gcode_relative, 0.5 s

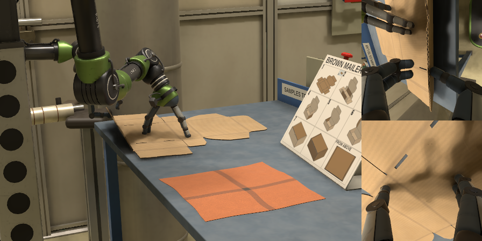R 380 35 19, -1 1 -100, -70 71 1, 126, tips 0 -76 146, 12 73 147, -12 72 147. L 251 186 65, 63 -21 -74, -70 24 -67, 28, tips 0 23 129, 12 -22 130, -12 -23 131. Base. Camera -243 -1759 536, 34 91 -25, 93 -36 -4

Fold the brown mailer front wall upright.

T1 G91 G1 X0.0 Y-0.1 Z-1.2 A0.0 B0.0 C0.0 S125.9
T1 M100 (index) 0.0 0.3 -0.2
T1 M100 (middle) 0.0 1.3 0.3
T2 G91 G1 X21.8 Y0.4 Z2.1 A-0.2 B0.0 C-1.6 S23.5
T2 M100 (thumb) 0.0 1.0 0.3
